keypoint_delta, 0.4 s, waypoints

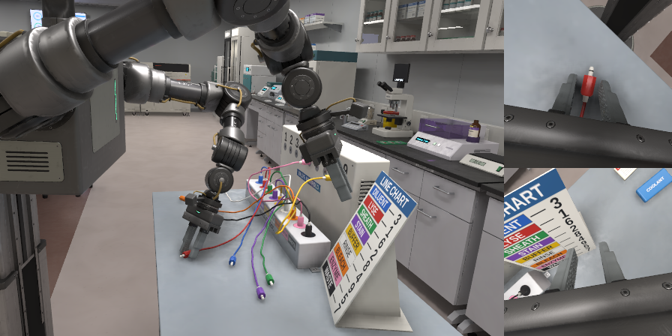R 186 227 724, 45 88 -13, -26 0 -96, 32. L -147 503 997, -34 88 -33, -69 0 72, 32. Base. Camera 519, 1 25 97, 100 -5 0

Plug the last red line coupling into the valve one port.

R500500500 L500500500522500477478500523 B500500500
